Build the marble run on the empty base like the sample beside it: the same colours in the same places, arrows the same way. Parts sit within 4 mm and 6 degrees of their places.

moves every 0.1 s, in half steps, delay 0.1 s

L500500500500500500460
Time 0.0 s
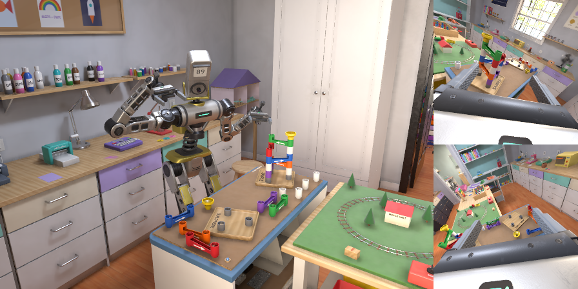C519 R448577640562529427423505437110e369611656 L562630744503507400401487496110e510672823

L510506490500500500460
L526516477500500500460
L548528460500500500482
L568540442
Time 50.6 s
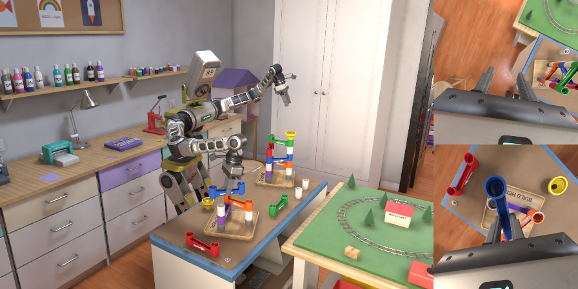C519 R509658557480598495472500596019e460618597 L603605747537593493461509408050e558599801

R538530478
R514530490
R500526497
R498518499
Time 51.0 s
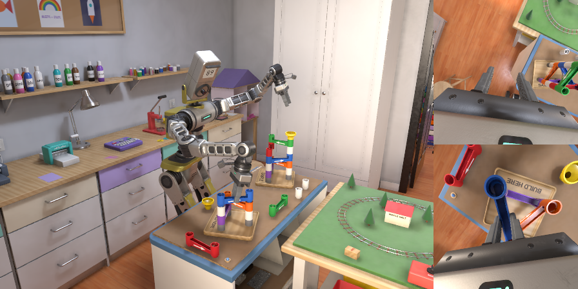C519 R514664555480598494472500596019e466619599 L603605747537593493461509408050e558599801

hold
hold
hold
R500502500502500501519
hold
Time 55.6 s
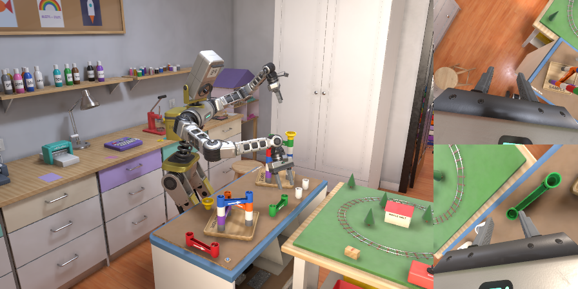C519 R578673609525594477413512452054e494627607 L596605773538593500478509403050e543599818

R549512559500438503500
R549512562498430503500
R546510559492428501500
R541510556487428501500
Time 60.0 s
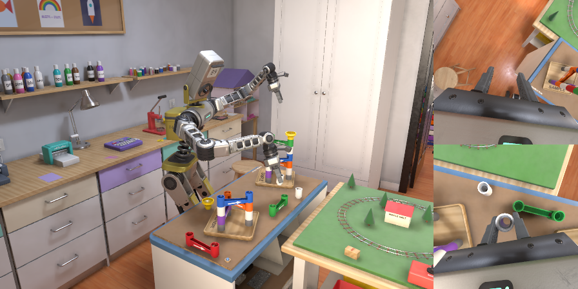C519 R566667612532594486475494403031e479623599 L596605773538593500478509403050e543599819

R388470436505546493500
R386468439503544492500
R385468441500542493500
R386468444497540490500
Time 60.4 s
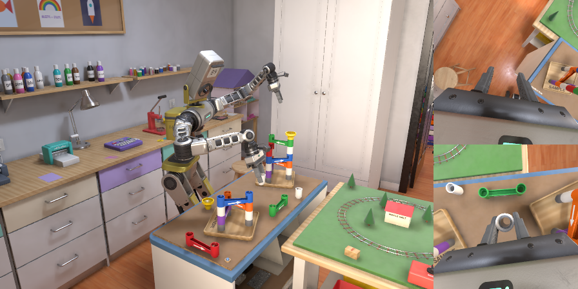C519 R545662601532592479449498414031e461620594 L596605773538593500478509403050e543599819

R388470450497534490500
R398470457497528493500
R423478470498520496500
R449486481498512499500
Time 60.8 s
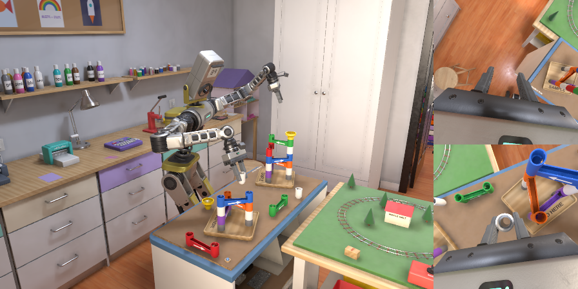C519 R522655591532590469430500428031e436612596 L596605773538593500478509403050e543599819

R474492489498506499500
R489496495
hold
R500500500
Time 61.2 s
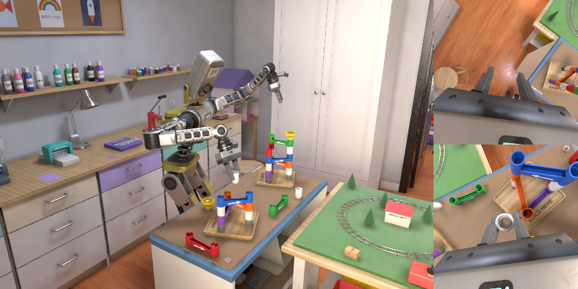C519 R517654589531589467428500431031e429610598 L596605773538593500478509403050e543599819

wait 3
R485504482
R469508464
R457518450e455490519
R457526450
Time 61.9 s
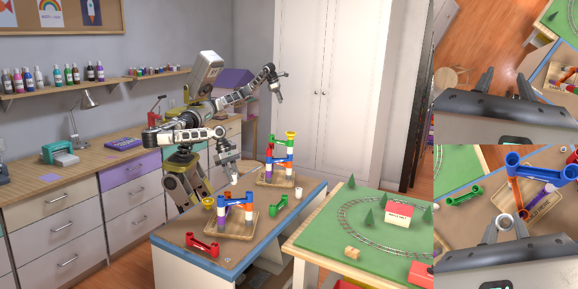C519 R513655584531589467428500431031e423608600 L596605773538593500478509403050e543599818

R471530468
R488530489
R498526499
R502518501
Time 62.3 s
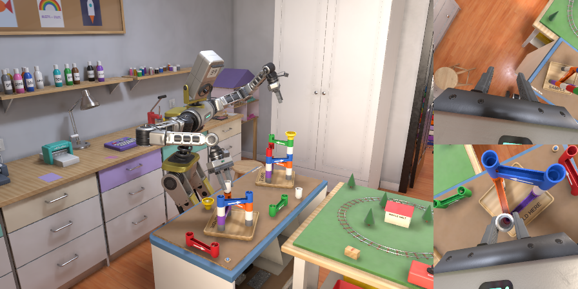C519 R508661579531589467428500431031e419607602 L596605773538593500478509403050e543599818

hold
R500502500
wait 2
R500502500500500500519
hold
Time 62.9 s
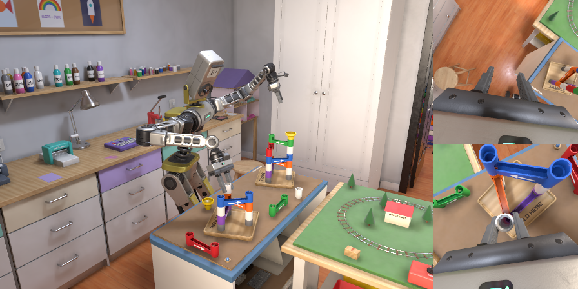C519 R508663579532589467428500431031e419607602 L596605773538593500478509403050e543599818

hold
hold
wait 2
R500478500
R502454501
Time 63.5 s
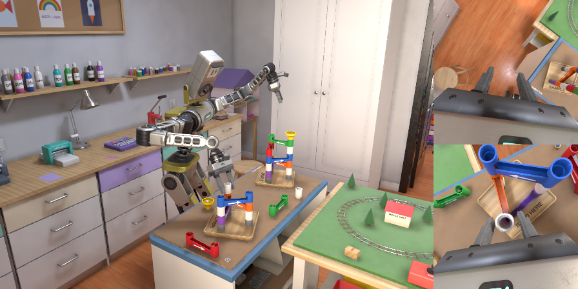C519 R508663579531589467428500431050e420607602 L596605773538593500478509403050e543599818

R514440505502498501500
R532442510
R562466519502494504500
R591496530501488506504
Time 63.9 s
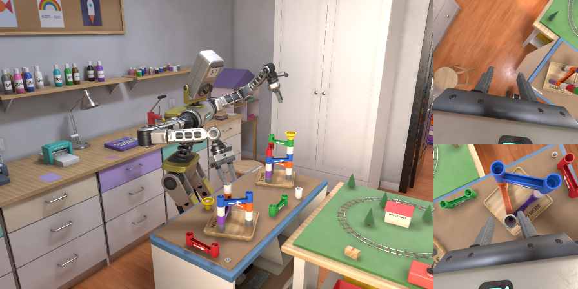C519 R513651580531590468428500430050e426609599 L596605773538593500478509403050e543599818

R607522539503486507500
R611534544506484509500
R609540550506480509500e625532490
R608544552504478508500
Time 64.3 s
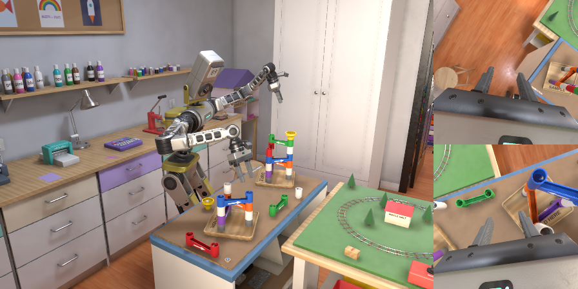C519 R532655587529592474435499424054e445615594 L596605773538593500478509403050e543599818

R608544554502478504500
R606544558502478501500
R605544562500478497500
R603544563499478494500
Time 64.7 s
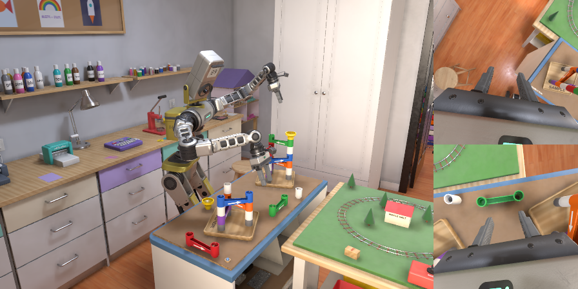C519 R555664599529594481449498414054e469621596 L596605773538593500478509403050e543599818

R603542565499478494500
R600540566501480496500
R593540566501484496500
R581536562501486496500
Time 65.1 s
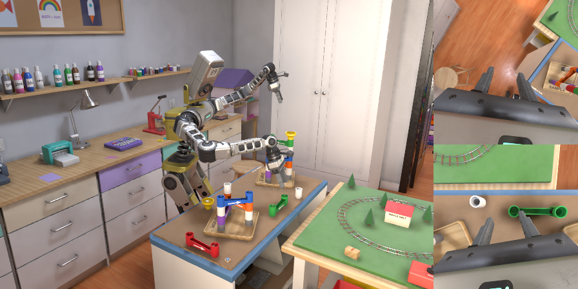C519 R580674615534593486464499407054e493628607 L596605773538593500478509403050e543599818

R561526548500490497500
R541516532500494497500
R521508515
R508504506
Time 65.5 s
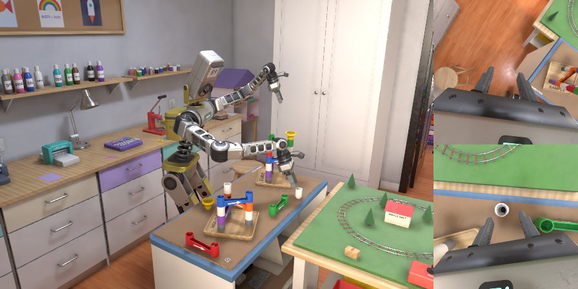C519 R591679624536592488470500405054e501630614 L596605773538593500478509403050e543599818

hold
hold
R500500500
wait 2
R508520499
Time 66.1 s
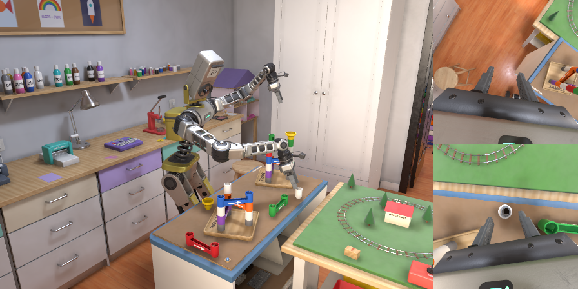C519 R592679624537592488470500405054e501630614 L596605773538593500478509403050e543599818

R516540494
R519552494
R517546493
R512530496
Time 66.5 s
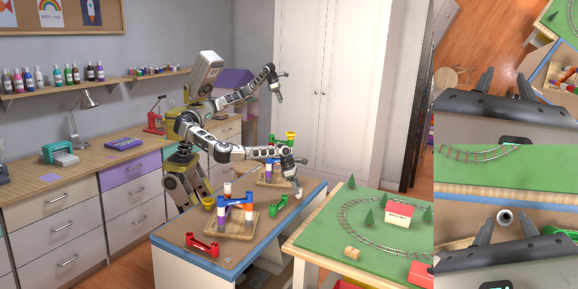C519 R595688623536592489470500405054e504633617 L596605773538593500478509403050e543599818

R507514497
R503506500
hold
hold
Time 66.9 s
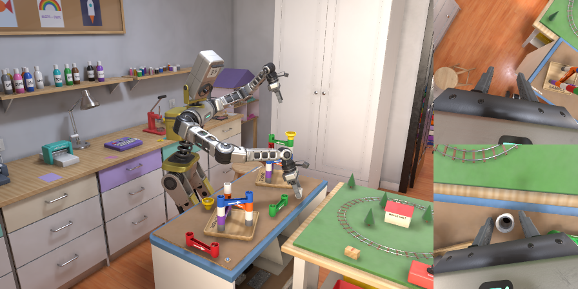C519 R596691623537592488470500405054e505634619 L596605773538593500478509403050e543599818

R500500500500500500471
hold
hold
hold
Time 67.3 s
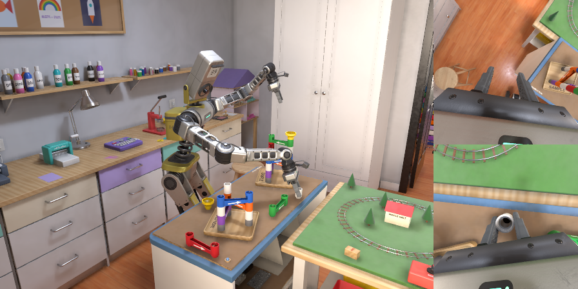C519 R596691623537592488470500405031e505634619 L596605773538593500478509403050e543599818

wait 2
R496476495500500500490
R489452488
R471434465502506501500
R451430441500512503500
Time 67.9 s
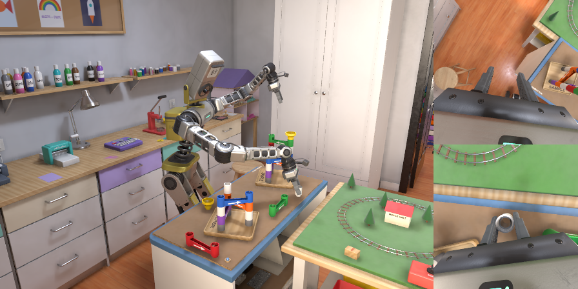C519 R595684621537592488470500405031e502631615 L596605773538593500478509403050e543599818

R433430421500516503500
R422434413501518506500
R416440411501520506500
R415442413501522506500
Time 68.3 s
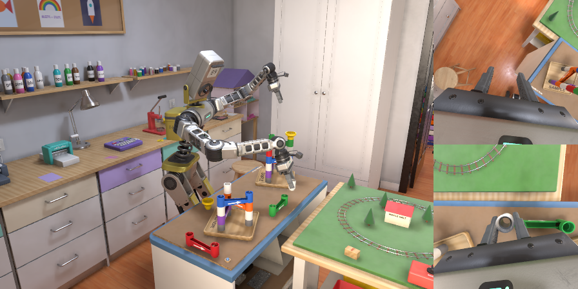C519 R580670604533593484458500409031e489625604 L596605773538593500478509403050e543599818

R413444414500524503500
R411444418500524500500e422466465
R408442418500524497500e419468470
R409444421498522496500
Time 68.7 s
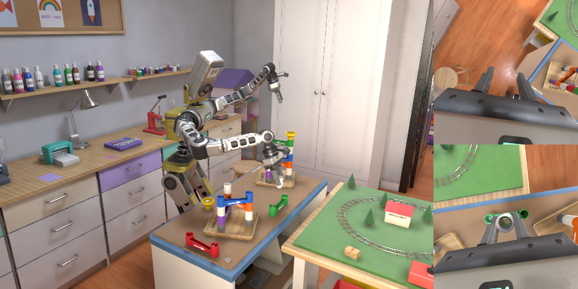C519 R561657586529593479443499418031e472618596 L596605773538593500478509403050e543599818

R411448428498518496500
R418452435498514499500
R437462451500510500500
R459474468500506500500
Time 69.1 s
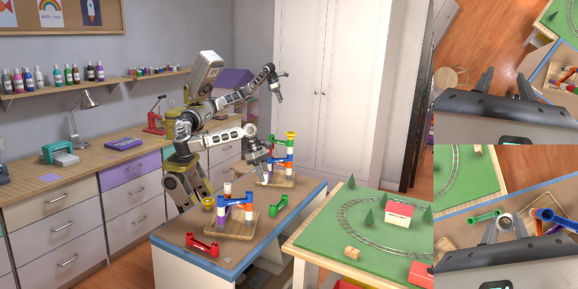C519 R545648573529593475434500425031e460616594 L596605773538593500478509403050e543599819

R477486484
R490494493
hold
R500500500500502500500
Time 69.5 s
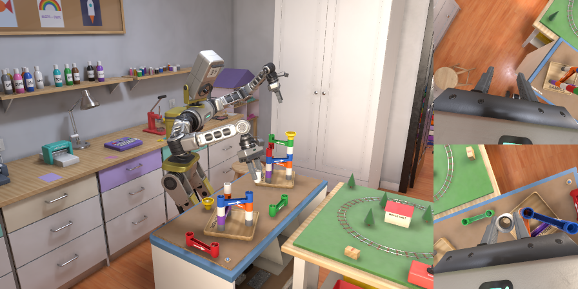C519 R539644568528592474432500427031e455614594 L596605773538593500478509403050e543599819

hold
hold
hold
R485504482
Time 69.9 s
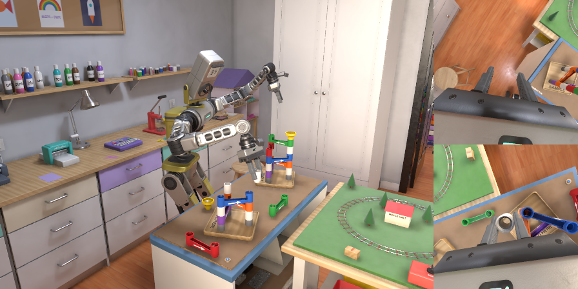C519 R539644568528592474431500427031e456614594 L596605773538593500478509403050e543599819

R469508464
R459518451
R457526453
R471532468
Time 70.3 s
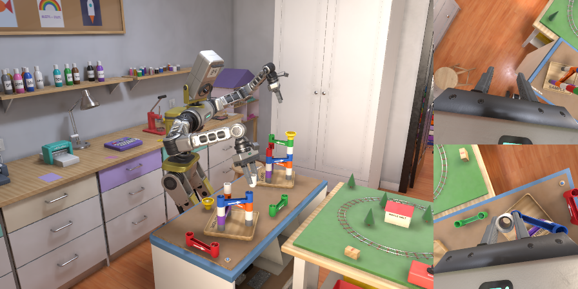C519 R532647561528592474431500427031e451614594 L596605773538593500478509403050e543599819

R489530488
R498524499
R500516500
R500510500
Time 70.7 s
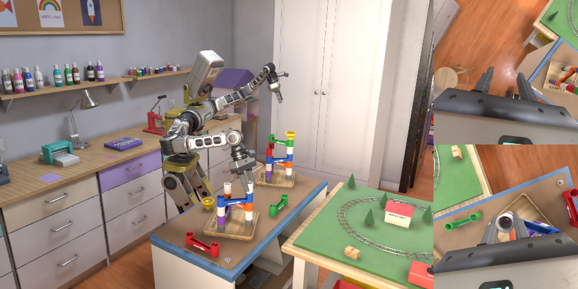C519 R530652558528592474431500427031e447615594 L596605773538593500478509403050e543599819

hold
hold
R500502500500500500519
hold
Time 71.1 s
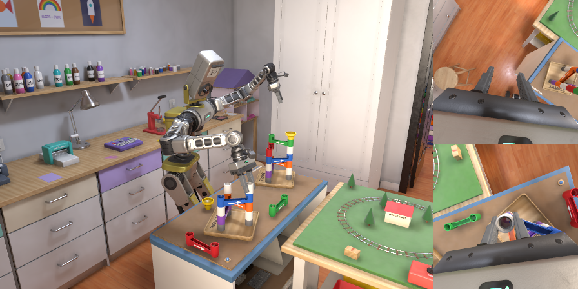C519 R530653558528592474431500427049e447615594 L596605773538593500478509403050e543599819

hold
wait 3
R500474500
R498450499
R486438488
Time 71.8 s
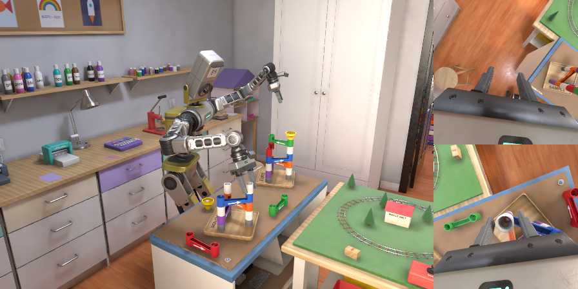C519 R530650558528592474431500427050e448614594 L596605773538593500478509403050e543599819

R467444470500498503500
R439470445498498506500
R415500426498496510494
R400524417494496515500
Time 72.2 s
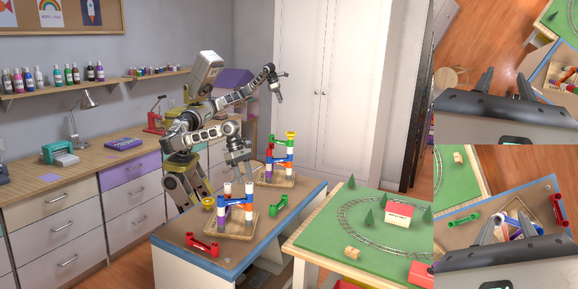C519 R523641552526593474432499427050e446613594 L596605773538593500478509403050e543599819

R395538416492498519500
R396548422493496517500
R400556427498494510500
R407572437504492498500
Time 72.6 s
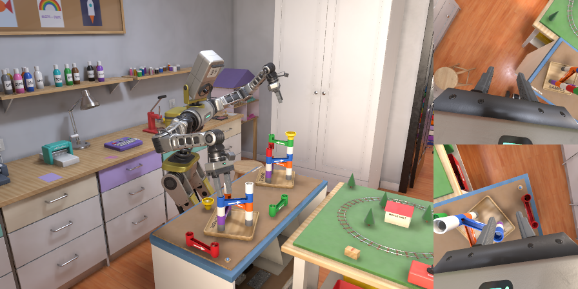C519 R501648534516594471435488425044e438612595 L596605773538593500478509403050e543599819

R419584445509490487500
R436594459512492484500
R456598472509492487500
R476582485504494491500
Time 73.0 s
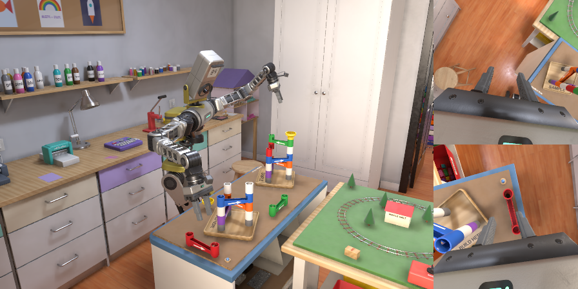C519 R483668522525594478440497420044e434612596 L596605773538593500478509403050e543599819

R490556493
R496530499
R502514501
hold
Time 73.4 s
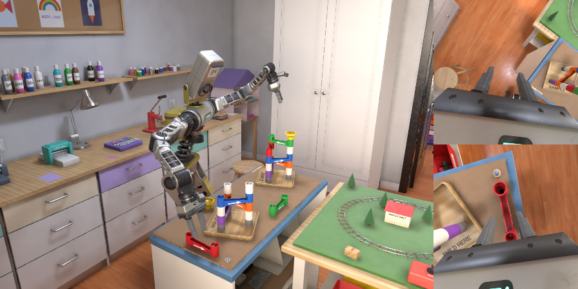C519 R480679521528594480441500419044e435613596 L596605773538593500478509403050e543599819

hold
hold
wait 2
R506524495
R512546489
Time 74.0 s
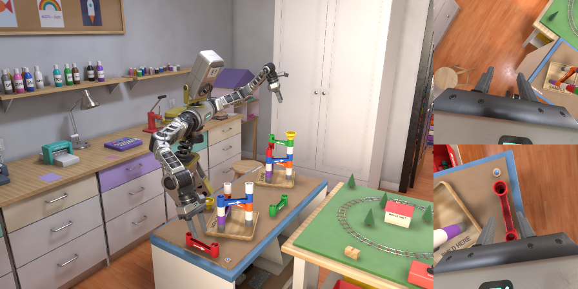C519 R481679521528594480441500419044e435613596 L596605773538593500478509403050e543599819

R510558492502500501500
R502554497
R500536500
R500518500
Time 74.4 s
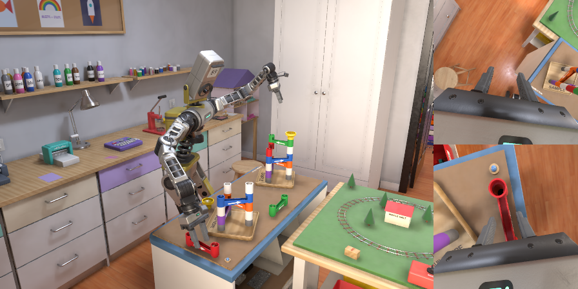C519 R482691519527594480441500419044e442619595 L596605773538593500478509403050e543599819

R500506500
hold
hold
R500500500500500500468
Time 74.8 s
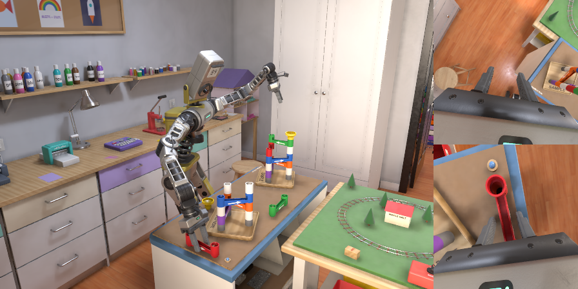C519 R482692519527594480441500419044e443619595 L596605773538593500478509403050e543599819

hold
hold
hold
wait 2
R500478500500500500490
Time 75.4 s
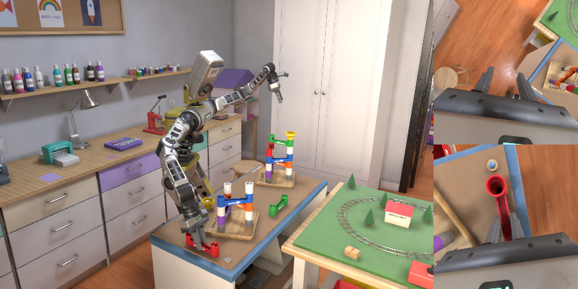C519 R482692519527594480441500419020e443619595 L596605773538593500478509403050e543599819

R500452500500502500500
R498422499500514503500
R498400499501528506500
R497386500499542509500
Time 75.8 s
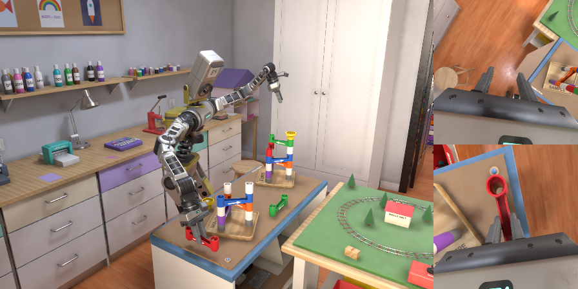C519 R482680519525594479436499423019e438615595 L596605773538593500478509403050e543599819

R499380504498552510500
R515384518497558505500
R533394536497562498500
R552416559500562490500
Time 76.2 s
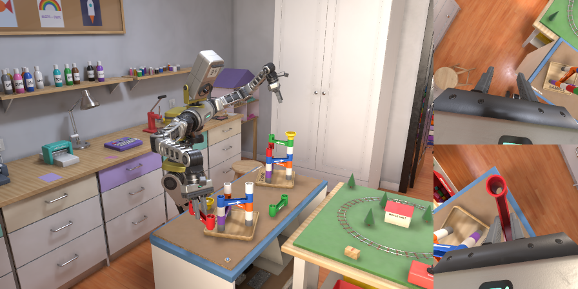C519 R484655522511595470412495453019e436612596 L596605773538593500478509403050e543599818

R567440579505562486500
R572470592507560490500
R571490597504558498500
R566502593500550503500
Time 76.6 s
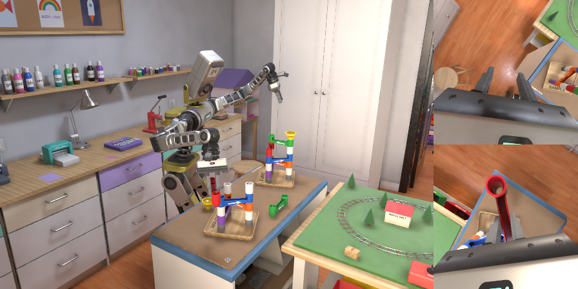C519 R498644539504595468400502495019e439612595 L596605773538593500478509403050e543599819

R559508586499542504500
R543508567498528503500
R529506545499518502500
R514504525
